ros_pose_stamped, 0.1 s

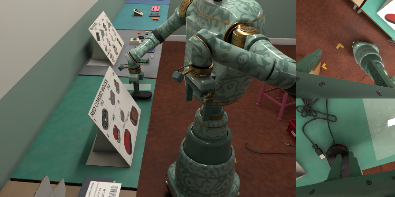R 345 -261 46, -7 -2 -100, -47 -88 5, 16. L 339 441 377, 0 0 -100, 0 -100 0, 110. Base. Camera 724 1137 903, -26 -81 -53, -95 31 -1
right_pose: {position: {x: 0.3448, y: -0.2614, z: 0.0463}, orientation: {x: 0.969, y: -0.244, z: -0.033, w: 0.019}}
right_gripper: {position: 0.0164}
left_pose: {position: {x: 0.3389, y: 0.4414, z: 0.3769}, orientation: {x: 1.000, y: 0.001, z: 0.001, w: 0.001}}
left_gripper: {position: 0.1100}
base: {forward: 0.0000, left: 0.0000, turn_left: 0.000}

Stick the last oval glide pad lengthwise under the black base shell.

right_pose: {position: {x: 0.3441, y: -0.2612, z: 0.0560}, orientation: {x: 0.969, y: -0.244, z: -0.033, w: 0.019}}
left_pose: {position: {x: 0.3388, y: 0.4413, z: 0.3770}, orientation: {x: 1.000, y: 0.001, z: 0.001, w: 0.001}}
